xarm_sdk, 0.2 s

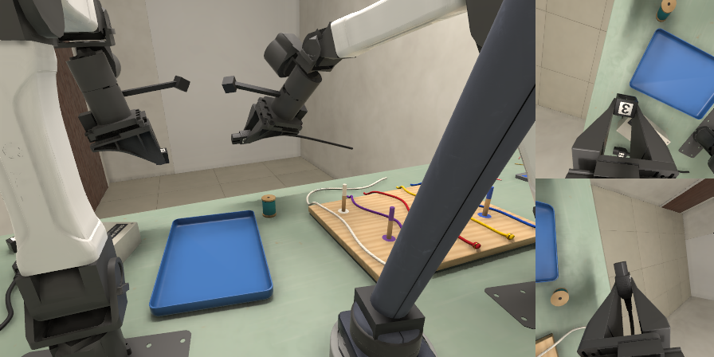R 460 96 162, 51 44 -74, 77 16 62, 19. L 372 272 156, 14 -16 -98, -96 -27 -9, 29. Camera -194 125 307, 93 -10 -36, -13 -99 -5
right.set_servo_cartesian([459.6, 96.4, 162.4, 139.9, -14.9, 113.7])
right.set_gripper_position(217)
left.set_servo_cartesian([371.7, 271.9, 155.7, -174.8, -11.2, -75.0])
left.set_gripper_position(333)

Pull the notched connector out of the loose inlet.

right.set_servo_cartesian([467.6, 82.3, 148.5, 148.5, -16.6, 111.4])
right.set_gripper_position(104)
left.set_servo_cartesian([343.1, 249.0, 138.3, -175.4, -12.0, -76.3])
left.set_gripper_position(219)
